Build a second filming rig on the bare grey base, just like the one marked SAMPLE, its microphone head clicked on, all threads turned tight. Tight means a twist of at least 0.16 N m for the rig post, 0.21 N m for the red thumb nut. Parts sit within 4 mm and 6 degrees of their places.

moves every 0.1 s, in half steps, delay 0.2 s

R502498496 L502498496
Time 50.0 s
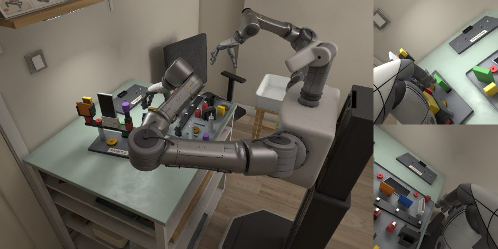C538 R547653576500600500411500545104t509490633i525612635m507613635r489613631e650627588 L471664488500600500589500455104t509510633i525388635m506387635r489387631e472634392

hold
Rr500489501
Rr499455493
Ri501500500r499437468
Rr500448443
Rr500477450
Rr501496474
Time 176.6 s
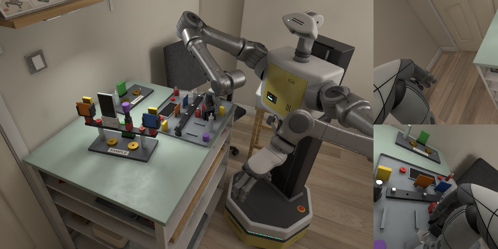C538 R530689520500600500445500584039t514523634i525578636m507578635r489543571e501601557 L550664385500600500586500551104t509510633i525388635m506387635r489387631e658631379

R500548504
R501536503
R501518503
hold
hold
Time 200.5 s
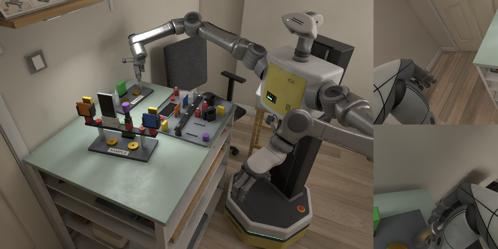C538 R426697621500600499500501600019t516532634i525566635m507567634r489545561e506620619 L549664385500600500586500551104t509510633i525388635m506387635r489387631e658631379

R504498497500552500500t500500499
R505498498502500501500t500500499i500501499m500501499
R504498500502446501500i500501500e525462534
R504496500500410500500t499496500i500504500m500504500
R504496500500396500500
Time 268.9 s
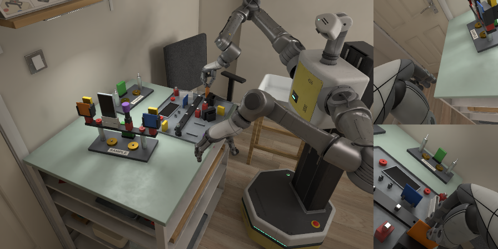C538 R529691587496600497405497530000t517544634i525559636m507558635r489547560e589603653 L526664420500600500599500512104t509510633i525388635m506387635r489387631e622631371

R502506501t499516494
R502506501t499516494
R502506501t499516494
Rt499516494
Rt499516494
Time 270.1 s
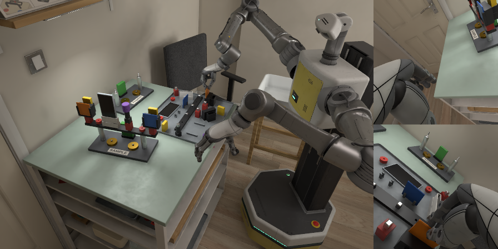C538 R529695587496600497405498530000t517544634i525559636m507558635r489547560e587605652 L526664420500600500599500512104t509510633i525388635m506387635r489387631e622631371

R503530499t498516494
R503526499t498516494
R502514501t498516494
Rt499512495i499493497m499494497
Rt499504499i500498499m500498499
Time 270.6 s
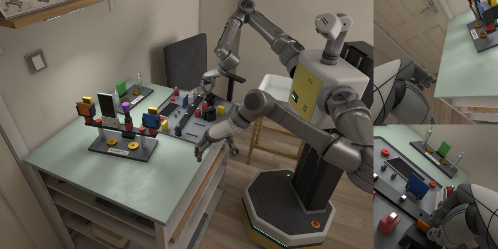C538 R529702587497600497405498530000t517544634i525559636m507558635r489547560e583607650 L526664420500600500599500512104t509510633i525388635m506387635r489387631e622631371

Rt500499500i500501500m500501500
hold
Ri499501500m500501500
Rt500500499i500501500m500501500
Rt500498500i500503500m500503500
Rt499493500i500506500m500506500r500499503
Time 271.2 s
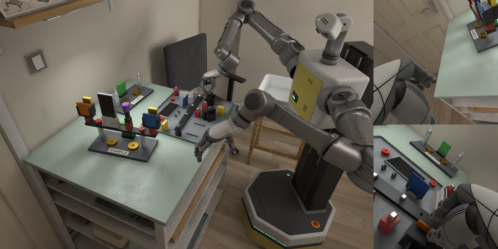C538 R529702587496600497405497530003t517542634i525561636m507560636r489547560e583608651 L526664420500600500599500512104t509510633i525388635m506387635r489387631e622631371

Rt499491500i500507500m500508500r500497506
Rr500497507
Rr500498507
Rm499501500
Rr500500503
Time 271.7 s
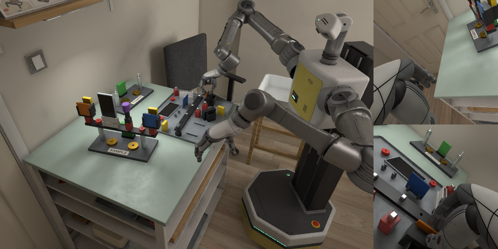C538 R529702587496600497405497530019t516533634i525568636m507568636r489544567e583607651 L526664420500600500599500512104t509510633i525388635m506387635r489387631e622631371

hold
hold
R492482489
R479464475t500498501i500502500m500502500e482478474
R462454456501502498500t499496500i500504500m500504500e465472456
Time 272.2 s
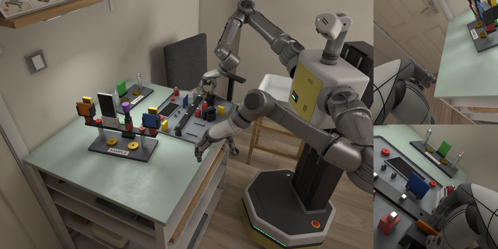C538 R529701586496600497405497530020t516533634i525569636m506569636r489544571e583607650 L526664420500600500599500512104t509510633i525388635m506387635r489387631e622631371

R449454440503504499500
R437464427503504499500
R432478420500504500500
R429490418500506500500
R431500419500506500500
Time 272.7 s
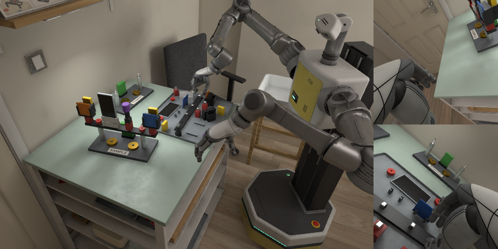C538 R512691568498600499406498534028t515529634i525572636m507573636r489544571e569601634 L525664420500600500599500512104t509510633i525388635m506387635r489387631e622631371

R431508419500504500500e436510405
R430512420500504500500
R430514420500504500500
R430518420500504500500
R430522420499504502500
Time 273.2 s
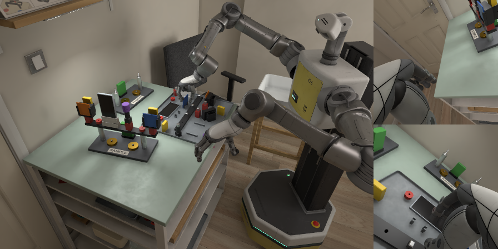C538 R495694548500600500407500538028t515529634i525572636m507573636r489544571e553605610 L526664420500600500599500512104t509510633i525388635m506387635r489387631e622631371

R430522423499504502500
R433522427499504502500
R437522431499504502500
R452518446499504502500
R468510467
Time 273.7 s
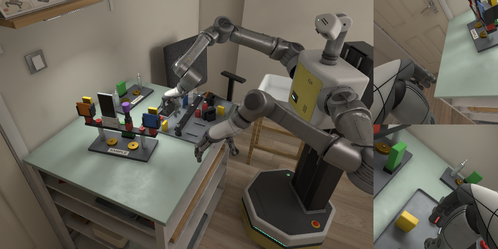C538 R475700525501600500409501542028t515529634i525572636m507573636r489544571e543616585 L526664420500600500599500512104t509510633i525388635m506387635r489387631e622631371

R484504487
R496500500
hold
hold
R501512503
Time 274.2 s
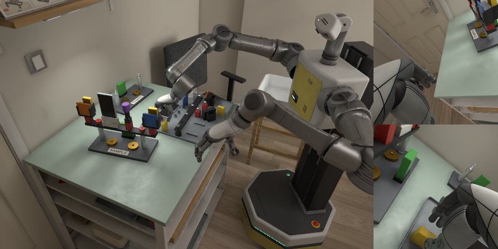C538 R472701522500600500409500542028t515529634i525572636m507573636r489544571e542620579 L526664420500600500599500512104t509510633i525388635m506387635r489387631e622631371

R501526503
R503532504
R503528504
R503514504
hold
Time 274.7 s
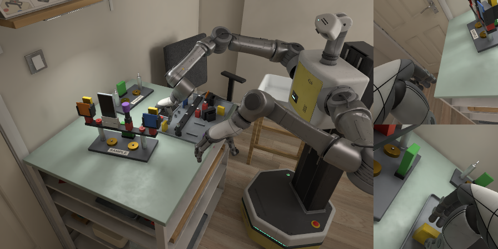C538 R471708522500600500409500542028t515529634i525572636m507573636r489544571e541623578 L526664420500600500599500512104t509510633i525388635m506387635r489387631e622631371

hold
R502498501t500502500i500497500m500498500
Rt501505501i500494500m500494500
Ri500494500
Rt501505500i500494500m500494500
Rt501506500i500494500m500494500
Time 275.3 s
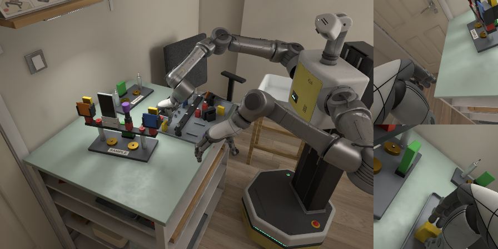C538 R471708522500600500409500542021t515531635i525568636m507569636r489544571e541624578 L526664420500600500599500512104t509510633i525388635m506387635r489387631e622631371

Rt501506500i500493500m500494500
Rt500501499i500497499m500497499
Rt501510497i499495498m500496498r500500499
Rt502519493i498492496m500493496r500500497
Rt503526491i498489496m499490495
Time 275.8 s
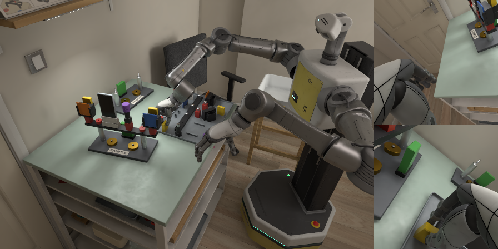C538 R471708522500600500409500542013t516534635i526562636m507563636r489544571e541624578 L526664420500600500599500512104t509510633i525388635m506387635r489387631e622631371

R503496504t503524491r500500497
R503480504t502523491i498488496m499489495r500500497
R502466501t502523491r500500497
R502460501t502523492r500500497
R504464502t502523492r500501497
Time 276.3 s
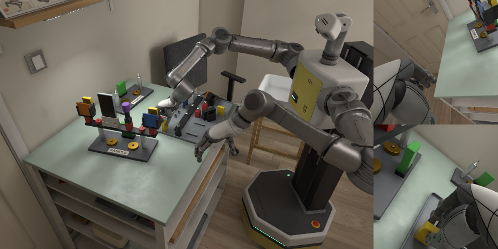C538 R471706522500600500409500542010t516537634i526563636m506563635r489544566e541622579 L526664420500600500599500512104t509510633i525388635m506387635r489387631e622631371

R503478504t502523491r500501497
Rt502523491
Rt502523491r500501498
Rt502523492i497487495
R505496503t502523492r500501499
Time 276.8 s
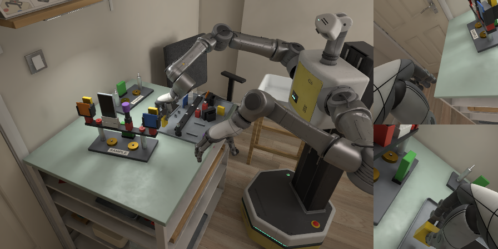C538 R471700522500600500409500542010t516537634i526563636m506563635r489545562e542619579 L526664420500600500599500512104t509510633i525388635m506387635r489387631e622631371

R516490516t502523492r500501499
R533484532t502523491
R551476548500498500500t502523491
R565468561t502523491
R572462569500498500500t502523491e529450573
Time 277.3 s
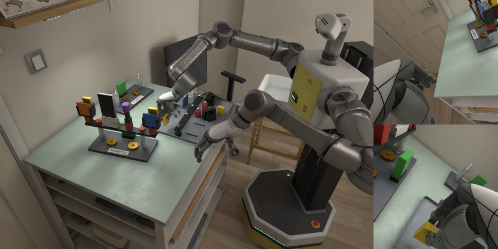C538 R477698527500600500409500542010t516537634i525563636m506563635r489546560e544614587 L526664420500600500599500512104t509510633i525388635m506387635r489387631e622631371

R575462571500498500500t502523491
R577464572501498498500t501523492
R577466572501498498500t501523492
R577468572501498498500t501523491
R578470575501496498500t501523491m500490495
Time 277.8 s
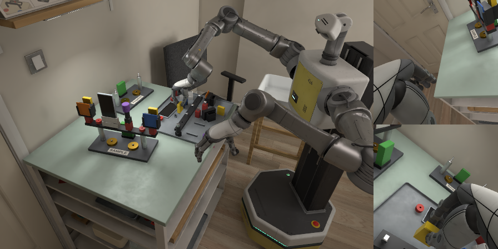C538 R495689544499600499408499540010t516537634i525563636m506563635r489546560e554602608 L526664420500600500599500512104t509510633i525388635m506387635r489387631e622631371

R578476575t501523491
R579482576500498500500t501523491
R580488574t501523491e560488574
R579494576501498498500t501522492e563494573
R577506572501498498500t501522492e561506572
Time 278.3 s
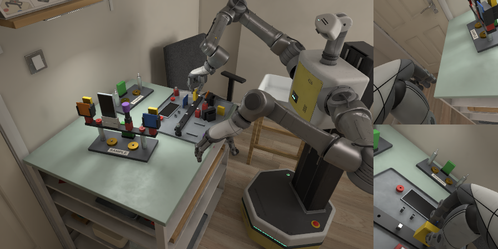C538 R515683563497600499407498538010t516537634i525563636m507563635r489546560e569597630 L526664420500600500599500512104t509510633i525388635m506387635r489387631e622631371

R573518570501498498500t501522492e557514566
R565532561501498498500t501522491i498487495
R553540549t501522491
R536542534t501523491
R522534521t501523492
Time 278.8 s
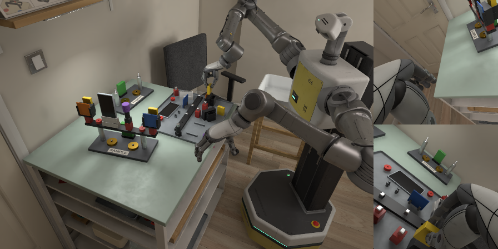C538 R534688580497600499407498536010t516537634i525562636m507563635r489546560e584600647 L526663420500600500599500512104t509510633i525388635m506387635r489387631e622631371

R512520511t501523492
R505504503500498500500t501523492
R503498499t501523491
R503498499500500500500t501523491
Rt501523491
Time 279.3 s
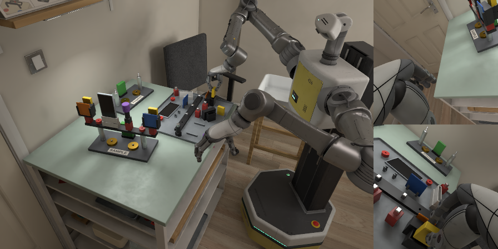C538 R538694584498600499406498535010t516537634i526562636m507563635r489546560e585603649 L526664420500600500599500512104t509510633i525388635m506387635r489387631e622631371

R500500500t501523491
R500506500t501523491
R500512500500502500500t501523492
R500516500t501523492
R500516500t501523491
